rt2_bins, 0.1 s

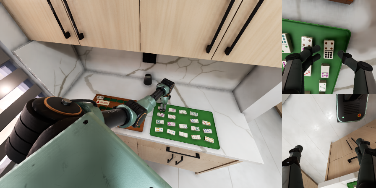R 228 -272 119, 0 -10 -100, 5 99 -10, 126, tips 0 -75 146, 12 74 147, -12 74 147. L 602 248 38, 0 0 -100, 83 56 0, 42, tips 0 30 146, 12 -29 147, -12 -29 147. Base. Head 40 50. Camera 112 50 783, 49 42 -76, 64 -77 0

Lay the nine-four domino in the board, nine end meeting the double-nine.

0 128 128 128 128 128 128 0 128 128 128 128 128 128 128 128 128 128 128 125 128 128 128 191 128 128 128 128 128 128 128 128 128 128 128 128 128 128
